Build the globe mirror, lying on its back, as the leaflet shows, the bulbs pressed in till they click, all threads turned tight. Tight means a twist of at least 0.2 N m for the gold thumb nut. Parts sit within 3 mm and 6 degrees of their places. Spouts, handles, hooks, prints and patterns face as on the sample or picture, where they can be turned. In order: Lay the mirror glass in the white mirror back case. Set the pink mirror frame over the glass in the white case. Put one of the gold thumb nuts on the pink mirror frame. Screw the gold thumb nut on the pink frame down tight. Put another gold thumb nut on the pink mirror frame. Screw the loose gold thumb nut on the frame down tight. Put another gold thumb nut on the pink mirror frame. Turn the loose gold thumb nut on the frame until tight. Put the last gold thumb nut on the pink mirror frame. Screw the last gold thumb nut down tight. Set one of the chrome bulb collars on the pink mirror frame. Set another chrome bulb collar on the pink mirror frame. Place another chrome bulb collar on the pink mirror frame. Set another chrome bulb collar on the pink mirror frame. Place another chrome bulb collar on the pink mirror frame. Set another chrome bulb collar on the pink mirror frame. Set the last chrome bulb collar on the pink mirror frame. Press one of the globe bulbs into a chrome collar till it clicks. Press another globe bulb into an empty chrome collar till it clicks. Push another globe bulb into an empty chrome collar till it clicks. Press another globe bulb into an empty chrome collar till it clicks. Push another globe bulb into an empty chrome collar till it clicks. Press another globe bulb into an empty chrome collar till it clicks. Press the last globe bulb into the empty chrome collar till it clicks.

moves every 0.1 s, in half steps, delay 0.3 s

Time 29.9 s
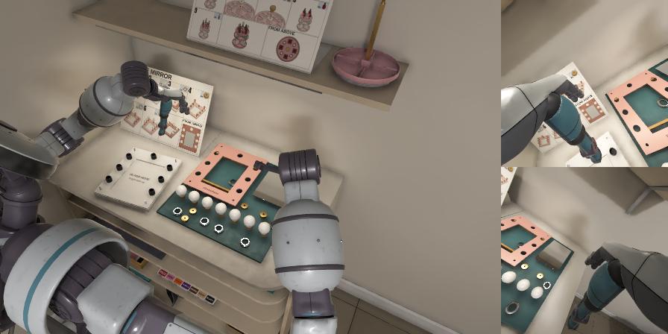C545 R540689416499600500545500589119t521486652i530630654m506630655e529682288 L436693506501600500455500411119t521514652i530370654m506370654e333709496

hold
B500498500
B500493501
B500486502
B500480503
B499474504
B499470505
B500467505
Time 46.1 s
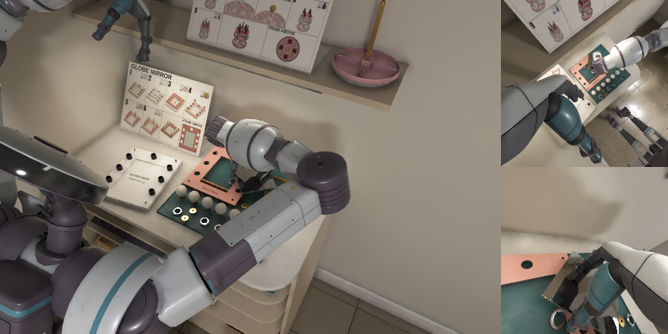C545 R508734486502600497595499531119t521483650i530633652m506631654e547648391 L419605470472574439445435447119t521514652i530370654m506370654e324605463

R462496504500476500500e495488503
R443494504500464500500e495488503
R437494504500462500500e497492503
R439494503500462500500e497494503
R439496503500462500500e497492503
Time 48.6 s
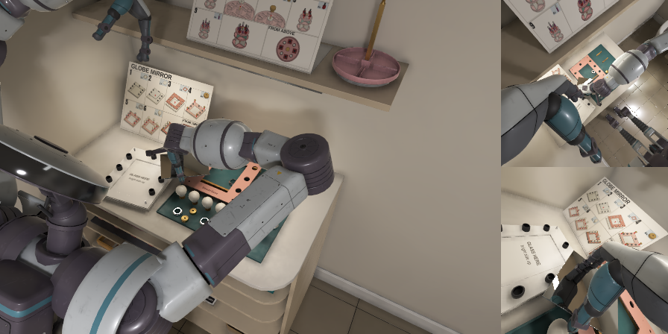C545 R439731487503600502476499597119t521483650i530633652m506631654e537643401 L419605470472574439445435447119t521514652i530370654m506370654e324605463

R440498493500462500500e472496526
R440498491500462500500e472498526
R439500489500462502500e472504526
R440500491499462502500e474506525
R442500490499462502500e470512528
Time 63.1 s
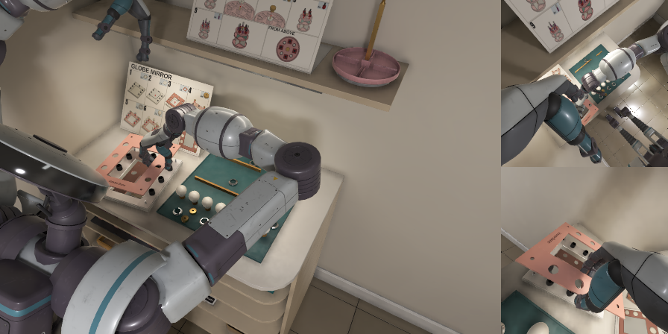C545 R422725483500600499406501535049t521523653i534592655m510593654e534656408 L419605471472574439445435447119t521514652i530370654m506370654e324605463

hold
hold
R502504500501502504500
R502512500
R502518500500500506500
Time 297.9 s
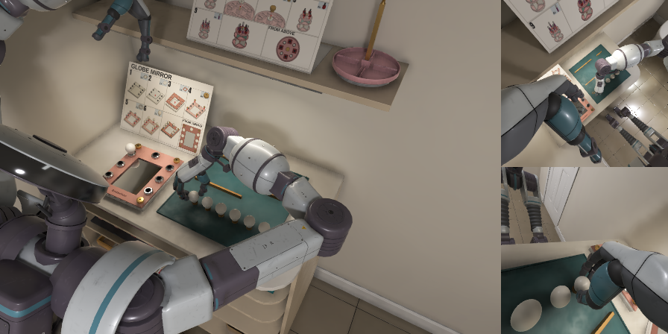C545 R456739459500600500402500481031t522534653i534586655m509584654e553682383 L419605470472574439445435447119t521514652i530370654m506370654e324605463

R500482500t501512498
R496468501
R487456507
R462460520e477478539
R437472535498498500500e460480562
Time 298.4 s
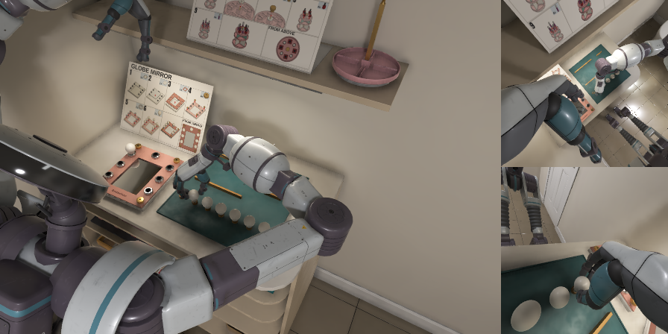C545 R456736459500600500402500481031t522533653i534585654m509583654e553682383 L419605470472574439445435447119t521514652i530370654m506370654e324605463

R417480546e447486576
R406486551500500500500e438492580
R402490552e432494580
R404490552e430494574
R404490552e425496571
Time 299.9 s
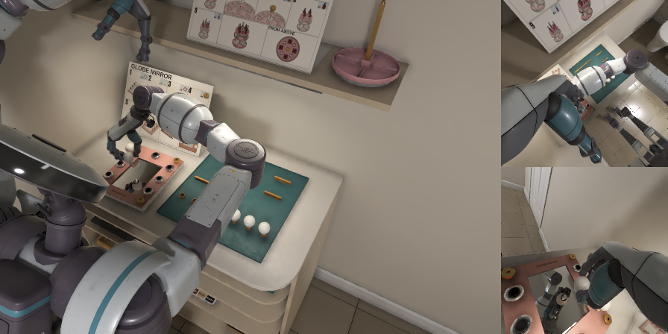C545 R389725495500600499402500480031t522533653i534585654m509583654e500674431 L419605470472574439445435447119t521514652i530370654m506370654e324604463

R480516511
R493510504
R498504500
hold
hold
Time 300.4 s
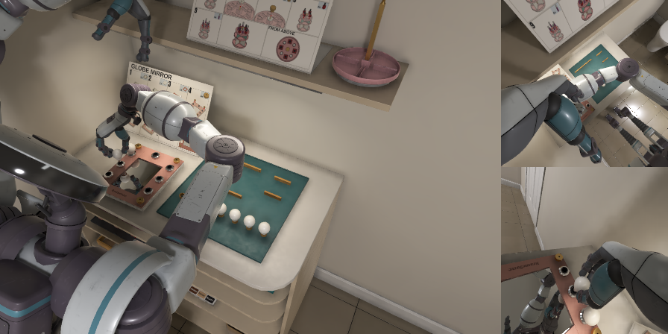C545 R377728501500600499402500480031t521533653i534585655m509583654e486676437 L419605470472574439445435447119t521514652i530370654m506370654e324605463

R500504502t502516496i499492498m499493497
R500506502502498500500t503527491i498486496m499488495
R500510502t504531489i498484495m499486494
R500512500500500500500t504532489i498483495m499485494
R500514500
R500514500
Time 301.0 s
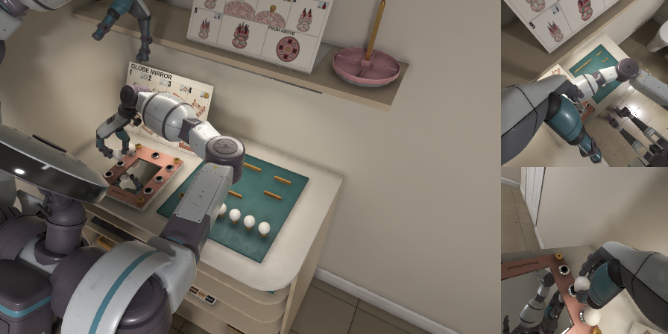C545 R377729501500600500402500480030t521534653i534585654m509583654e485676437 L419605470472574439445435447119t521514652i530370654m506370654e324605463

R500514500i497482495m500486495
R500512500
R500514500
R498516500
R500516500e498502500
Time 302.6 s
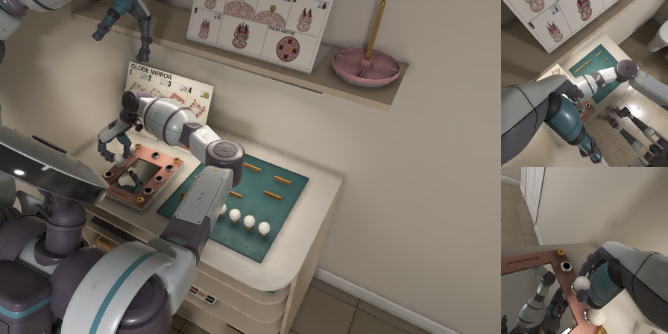C545 R377734501499600501402500480029t521534653i534584654m509581653e485679436 L419605470472574439445435447119t521514652i530370654m506370654e324605463

hold
Rt501517496i499492498m500492498
Rt501500500i500499500m500499500
R500500500t500499500i500501500m500501500
R500498500
R500488500t500501500i500501500m500502500
R501476498t500500499i500501500
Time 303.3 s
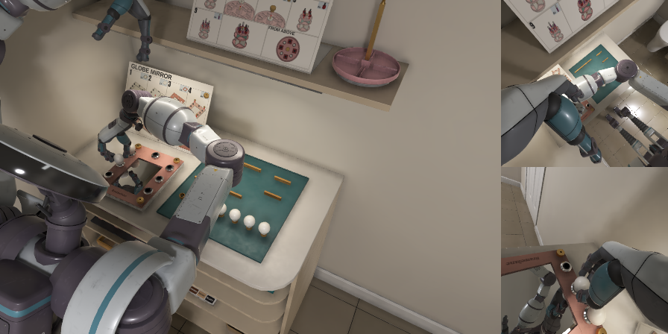C545 R377734501500600500402500480030t521532653i535584655m509581654e485679436 L419605470472574439445435447119t521514652i530370654m506370654e324605463

R513464493t500496500i500505500m500505500e517476496
R529460484t500491500i499508500m500508500e533474492
R557468471t500490500i499509500m500510500e561482480
R578484457t500493500e583496468
R593492451i500502500m500504500e595496459
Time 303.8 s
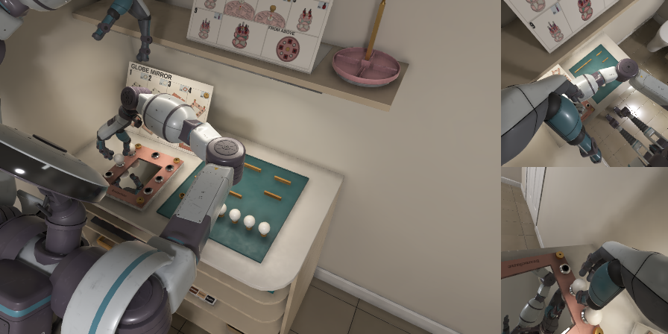C545 R378729501500600500402500480035t522531653i535587655m509585654e487676436 L419605470472574439445435447119t521514652i530370654m506370654e324605463

R596496448e595502453
R598498446i500499500e596504446
R598502446e591504444
R598502448e587504438
R598502448e582504435
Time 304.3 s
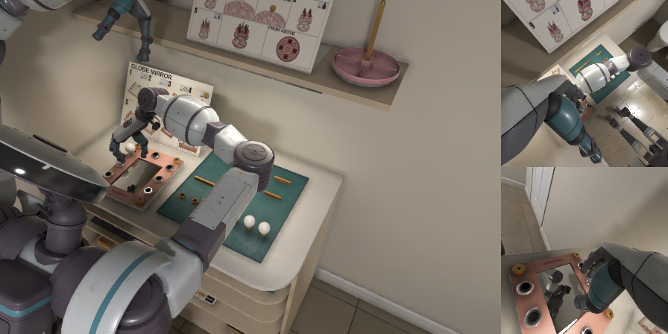C545 R399724490500600501402500480054t521521653i534596655m509595654e509674427 L419605470472574439445435447119t521514652i530370654m506370654e324605463

R598504446e580506432
R598506446498502499500e577506429
R596506448e572506426
R596506448e567504423
R598508448e565504417
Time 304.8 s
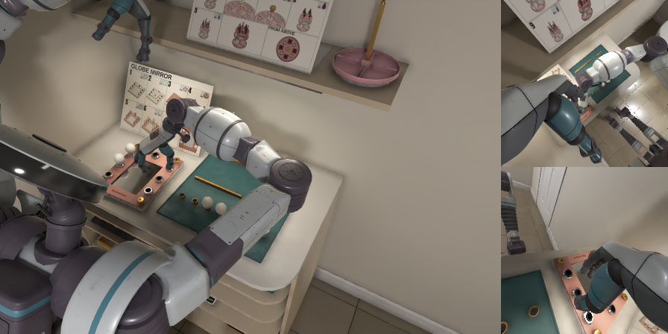C545 R425725475500600501402500480054t521521653i534595655m509595654e532675410 L419605470472574439445435447119t521514652i530370654m506370654e324605463

R596508448e561502416
R590508450e552506421
R584510456e545506424
R571512463e535506435
R557514471e528502447
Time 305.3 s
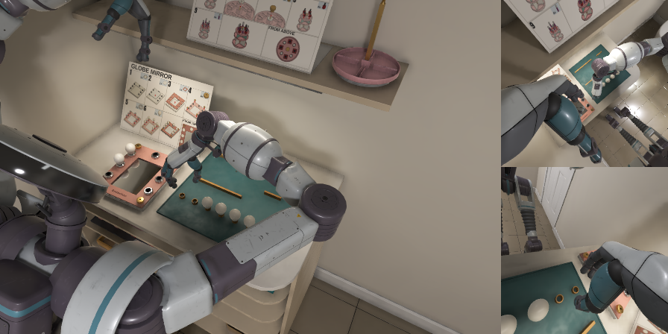C545 R450726461500600501402500481054t521521653i534595655m509595654e551676388 L419605470472574439445435447119t521514652i530370654m506370654e324605463

R536516480
R520516489
R509510496
hold
hold
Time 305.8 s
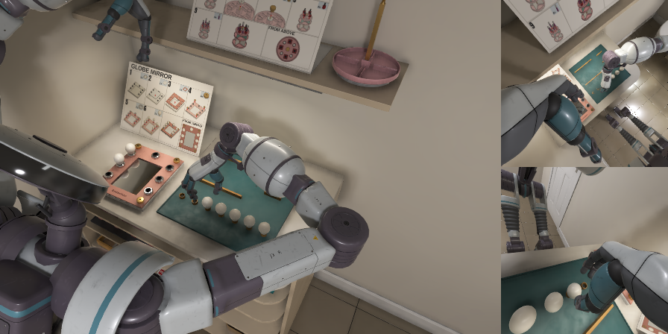C545 R468729452500600501402500481054t521521653i534595655m509595654e559678372 L419605470472574439445435447119t521514652i530370654m506370654e324605463

hold
R499508502
R497518503
R495526503
R497528503
R499524502
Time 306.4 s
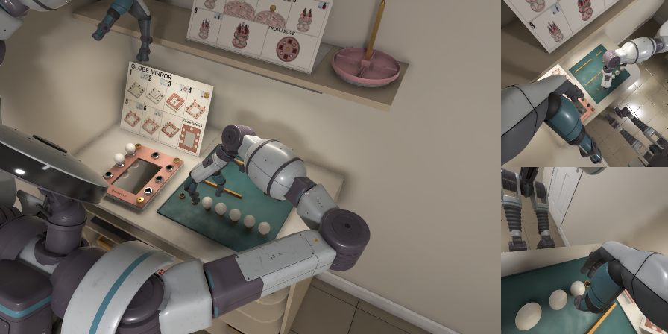C545 R469731451500600500402500481054t521521653i534595655m509595654e560678371 L419605470472574439445435447119t521514652i530370654m506370654e324605463

R498518500t500502500i500498500m500499500
R500514500t500505500i500494500m500495500
R500508500t500508500i500491500m500492500
R500504500t500510500i500490500m500490500
Rt500510500i500490500m500489500
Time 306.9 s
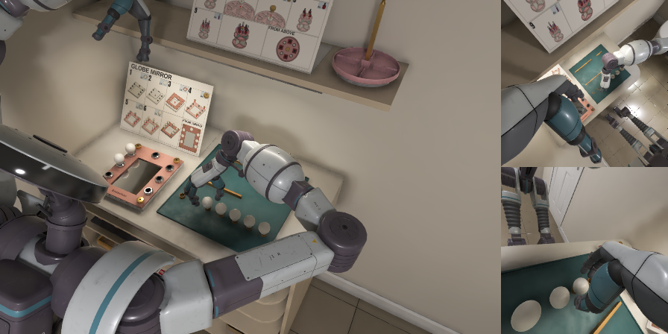C545 R468738452500600500402500481053t521521653i534595655m509595654e559682372 L419605470472574439445435447119t521514652i530370654m506370654e324605463

Rt500509500i500494500m500496500
Rt500497500i500500499m500495500
Rt501504499i499496499m500499499
Rt501510497i499493498m500496498
Rt501514497i499493499
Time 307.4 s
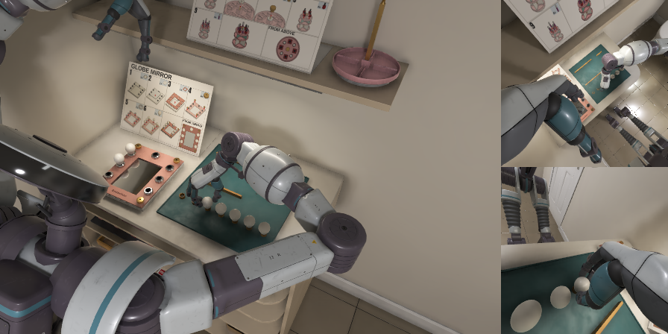C545 R468739452500600500402500481032t521530654i534584655m509583655e559682372 L419605470472574439445435447119t521514652i530370654m506370654e324605463

Rm500496499
Ri499492499m500495499
R500492500t502513497i499492498
R500482500
R496468501i499492498e502478501
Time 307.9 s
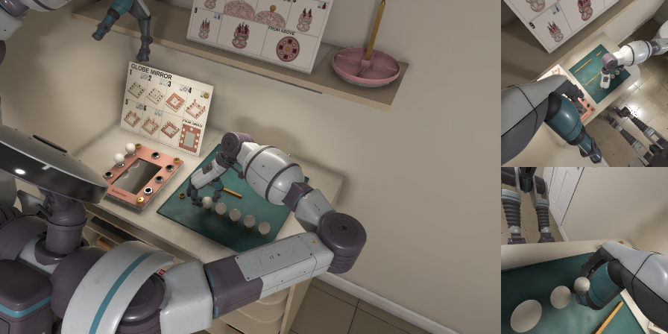C545 R468739452500600500402500481031t521531653i534583655m509582654e559682372 L419605470472574439445435447119t521514652i530370654m506370654e324605463

R488460503t502514497
R466462511
R440472522498502500500i499491498m499494498
R419482529e464490567
R408486534e459488573
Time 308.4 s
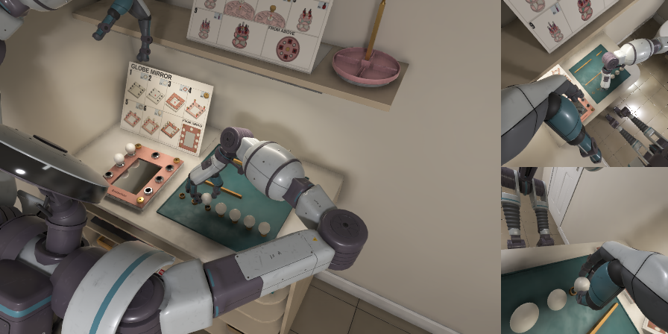C545 R468734452500600500402500481031t521531653i534583655m509582654e559679373 L419605470472574439445435447119t521514652i530370654m506370654e324605463

R403488533e453492574
R403492531e449498573
R405492531e448496569
R405494533e443498568
R404494535e439496567
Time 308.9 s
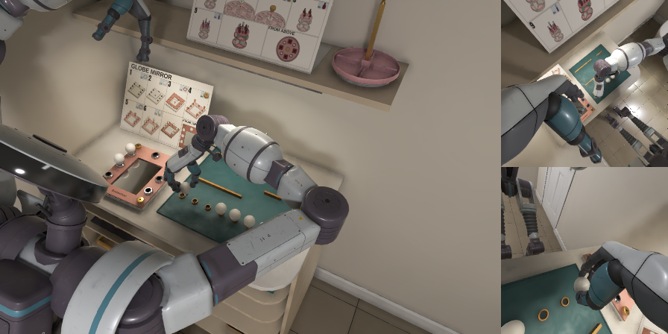C545 R446727460500600499402500482030t521531653i535583655m508581654e549677390 L419605470472574439445435447119t521514652i530370654m506370654e324605463

R403494533e435496566
R403496533e434494563
R403496533e431494559
R403496533e428494556
R403498533e427494552
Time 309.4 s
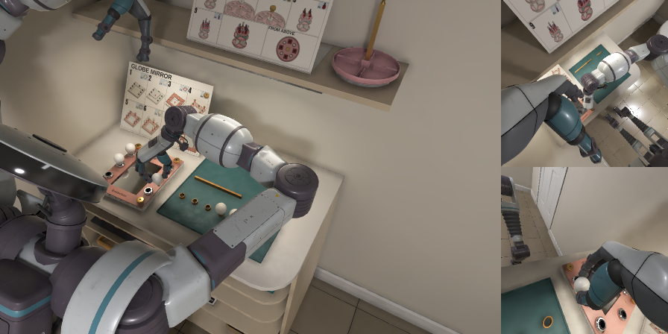C545 R420726468500600499402500482030t521531653i535583655m508581654e532675410 L419605470472574439445435447119t521514652i530370654m506370654e324605463

R403500533e424498549
R405500533e421500545
R409502530502502501500e424496540
R416504528
R432506524
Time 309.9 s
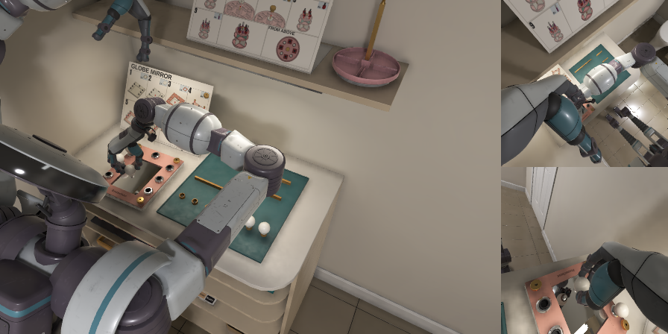C545 R393725478500600499402500482030t521531653i535583655m508581654e511674426 L419605470472574439445435447119t521514652i530370654m506370654e324605463

R447510520
R464514513
R479514507
R492510502
hold
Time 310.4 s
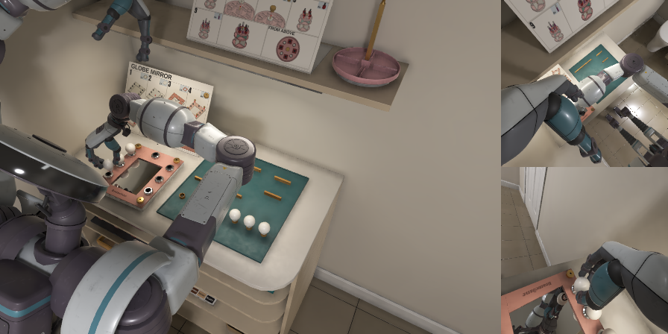C545 R373726485500600499402500482030t521531653i535583655m508581654e492674434 L419605470472574439445435447119t521514652i530370654m506370654e324605463

hold
hold
R500502502t502518496i498489497m500494498
R500506502t503528492i497484495m500489496
R500510502t504532489i497482494m500487494e500498500
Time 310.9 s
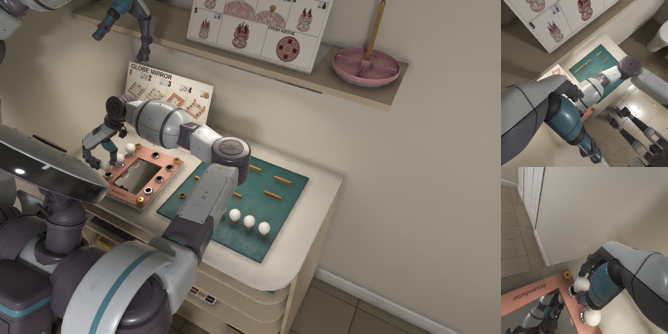C545 R370728486500600500402500483030t521531653i535583655m508581654e490676435 L419605470472574439445435447119t521514652i530370654m506370654e324605463

R500512500t504534489i497480494m500486494
R500512500
R500514500
R500512500
R500512500
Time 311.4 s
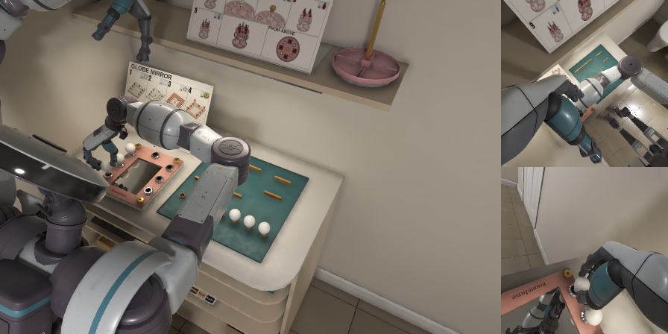C545 R370731486500600500402500483029t521532653i534582655m509580654e490676435 L419605470472574439445435447119t521514652i530370654m506370654e324605463

R500514500
R500514500
R500514500
R500520500
R500524500
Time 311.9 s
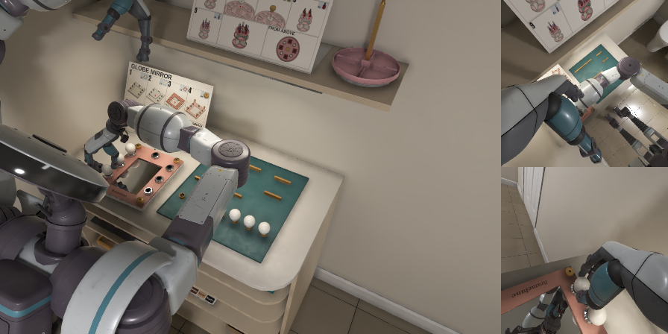C545 R370734486500600500402500483029t521532653i535582655m509580654e490678435 L419605470472574439445435447119t521514652i530370654m506370654e324605463

R500528500
R500530500
hold
R500520502
R500512502e502496500
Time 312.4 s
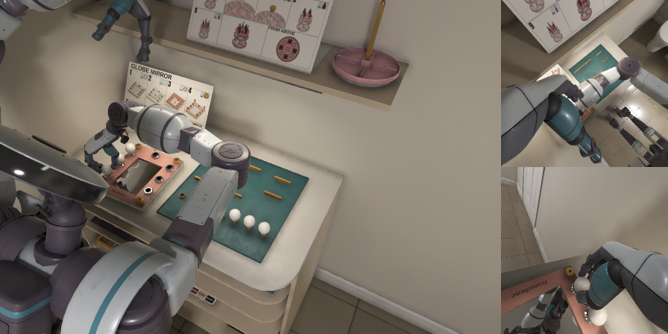C545 R370734486500600500401500483029t521532653i535582655m509580653e490679435 L419605470472574439445435447119t521514652i530370654m506370654e324605463

R500504500e499492502
R500498500
R500498500
R500498500
hold
hold
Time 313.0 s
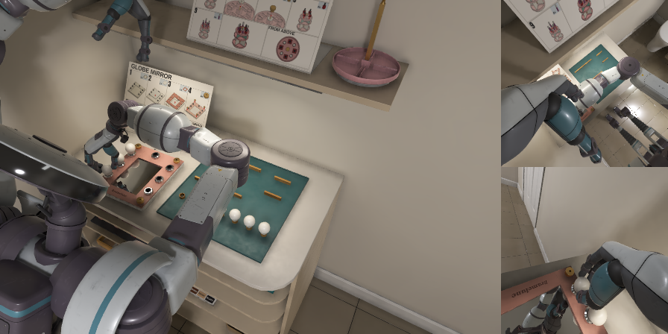C545 R370734486500600500402500483029t521532653i535582655m509580654e490678435 L419605470472574439445435447119t521514652i530370654m506370654e324605463

Rt503526493i498486496m499489496
Rt501509498i499495499m500496499
Rt500499500i500501500m500501500
R500496500
R500486500i500501500m500501500
R502474500500502500500t500500499
R515466500500512500500t500497500i500503500m500503500
R531464500500524500500t500494500i499507499m500507500
R559472495500528500500t500492500i499509499m500510500e568462474
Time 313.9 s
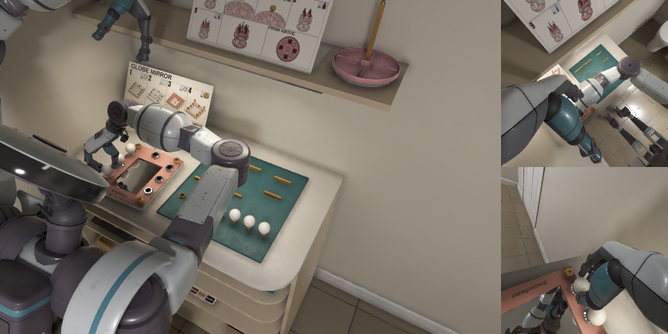C545 R370733486500600500402500483032t521530653i535584655m509582654e490677435 L419605470472574439445435447119t521514652i530370654m506370654e324605463

R582482489500530500500t500493500i499509500m500510500
R595490486500530500500
R601494482500528500500i500502500e599480443
R602498478500528500500t501499500e598478438
R599500475498530500500e591480435
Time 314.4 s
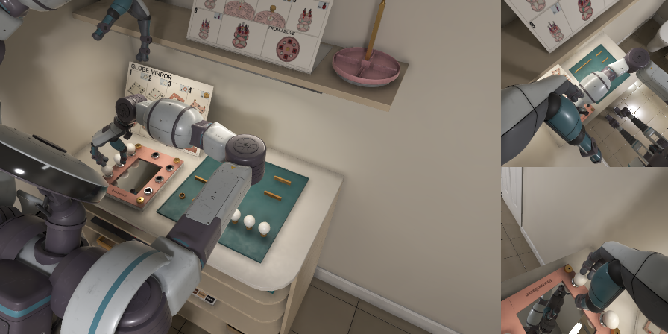C545 R381725485500600500400500503049t521523653i534593654m509592654e504669430 L419605470472574439445435447119t521514652i530370654m506370654e324605463

R598500473498530500500e584480433
R600500472500528500500e582482427
R599502468500528500500e581486421
R597502467498530500500e574484419
R596502465498530499500
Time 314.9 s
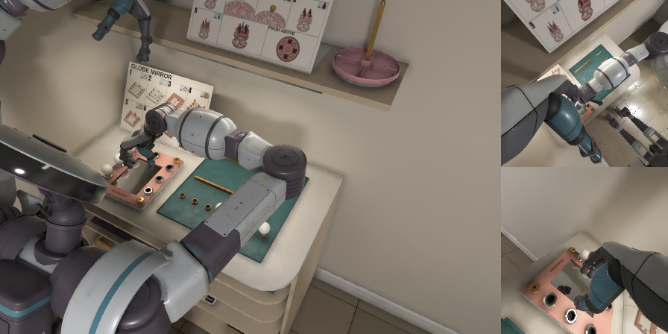C545 R408724479500600500405500530054t521521653i534595654m509595654e529664413 L419605470472574439445435447119t521514652i530370654m506370654e324605463

R596504463500528498500
R595506461500528498500e561492410
R595504461500528500500e558492404
R594504457500530500500e550496405
R592504456498530499500e549498401
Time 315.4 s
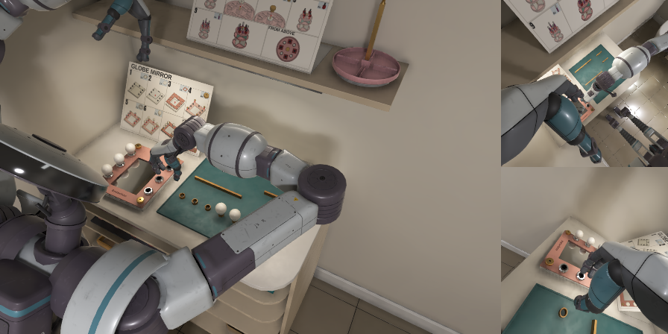C545 R435725469500600500416500555054t522521653i534595654m509595654e549661390 L419605470472574439445435447119t521514652i530370654m506370654e324605463

R591506454498528499500e544502398
R589506452500528498500e538508397
R583510452500530500500e528508402
R575508454500530500500e522506408
R562510459500528500500e515506422
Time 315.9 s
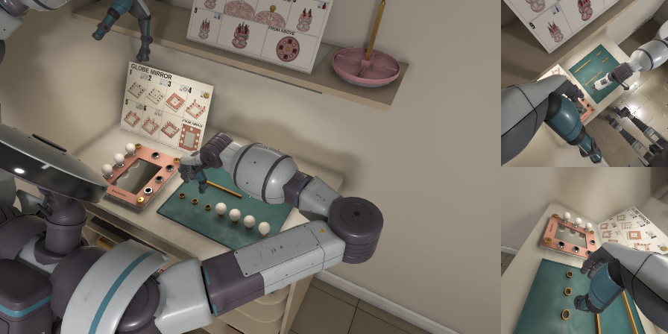C545 R461726458500600500435500576054t522521653i534595654m509595654e563660363 L419605470472574439445435447119t521514652i530370654m506370654e324604463

R547514465498528499500
R531514477498524499500
R517514487500518498500
R507510494500510498500
R501504498500504500500
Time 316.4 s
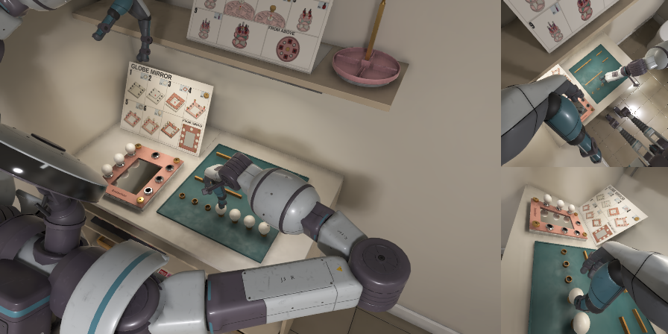C545 R479729446500600500458500591054t522521653i534595654m509595654e569663339 L419605470472574439445435447119t521514652i530370654m506370654e323604463

hold
hold
R499508502e501512504 Le504506499
R499516504
R499524504
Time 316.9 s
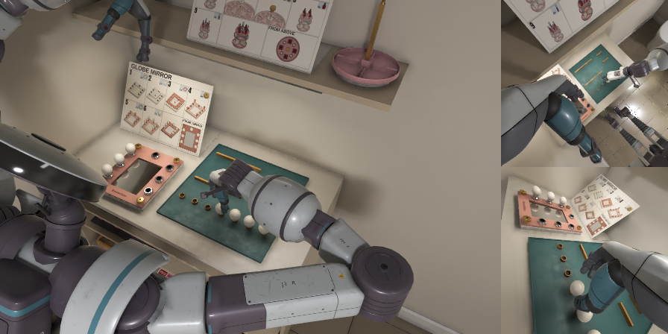C545 R482731444500600500466500594054t522521653i534595654m509595654e570664336 L419605470472574439445435447119t521514652i530370654m506370654e324604463

R499524504
R498526500
R500520500t500502500i500498500m500499500
R500514500t500505500i500495500m500495500
R500508500t500508500i500492500m500492500
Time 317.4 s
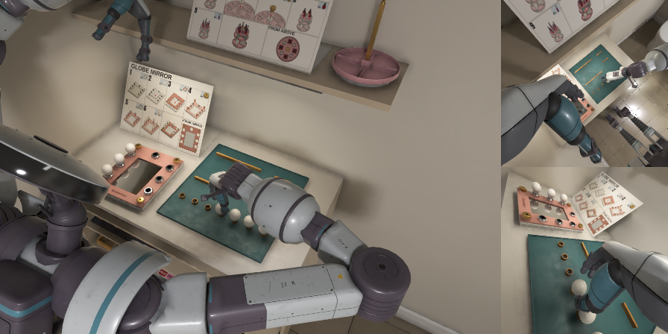C545 R481735445500600500466500594054t522521653i534595654m509595654e570667338 L419605470472574439445435447119t521514652i530370654m506370654e324605463

Rt500510500i500490500m500490500
Rt500510500i500489500m500490500
R502500500t500509500i500495500m500496500
Rt500499500i500499500m500501500
R500502500t500504499i499498499m500499499
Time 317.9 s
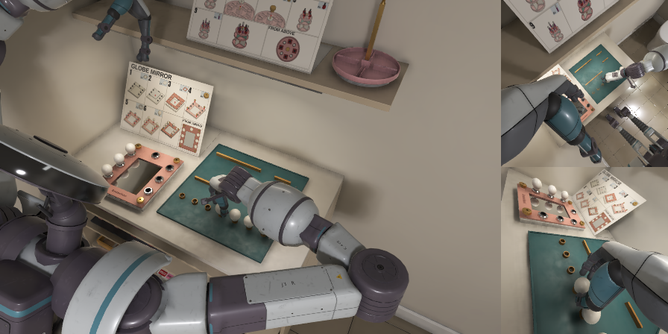C545 R481739445500600500466500594038t522528653i534587655m509587654e570669338 L419605470472574439445435447119t521514652i530370654m506370654e324605463

Rt501509497i499494498m500495498
Rt501511497
Rt501508498i499496499m500497499
R500498500t501509498i499494499m500496499
R500492500
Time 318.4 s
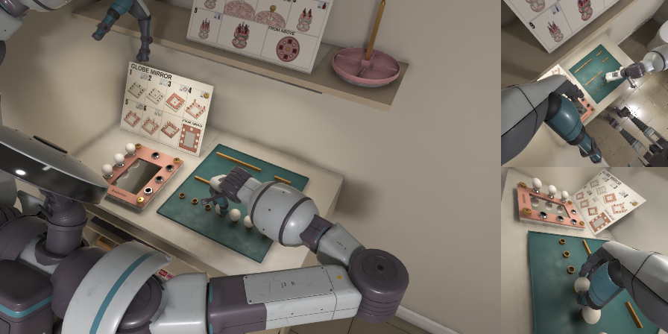C545 R481739445500600500466500594033t521531653i534583655m509584654e570669338 L419605470472574439445435447119t521514652i530370654m506370654e324605463

R500482500t501510498m500495499
R497468503
R490458509e499476513
R470460528t501511498e492474548
R449470550e484480583
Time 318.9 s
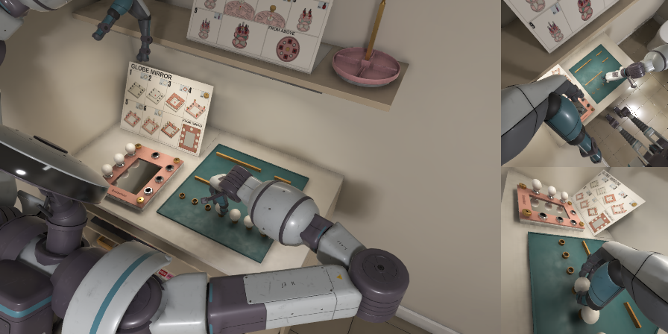C545 R481737445500600500466500594031t521531653i534583655m509583654e570669338 L419605470472574439445435447119t521514652i530370654m506370654e324605463

R431480567500500498500e477488609
R424488575i499493499e468492618
R421490576t502512497m499495498e460492618
R420490574t502513497i499493498m499494498e453490613
R420492574e451492606
